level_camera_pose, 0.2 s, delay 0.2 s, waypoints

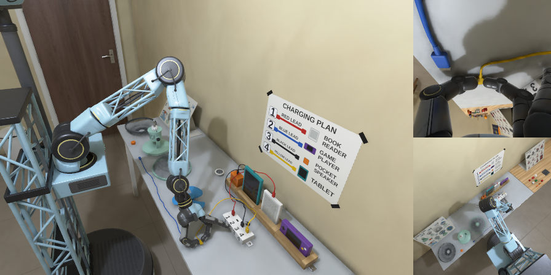R -2 933 678, 37 85 -36, 82 -13 55, 9, tips 0 -20 157, 30 125 157, 0 12 161, -30 124 157. Base. Camera 940, 1 52 86, 100 -2 0
R500733419537585464582487555009t500500500i500500500m500500500r500500500 B500500500

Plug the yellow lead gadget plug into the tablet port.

R500734420538585464582486555000t500501500i500493506m500495497r500494505
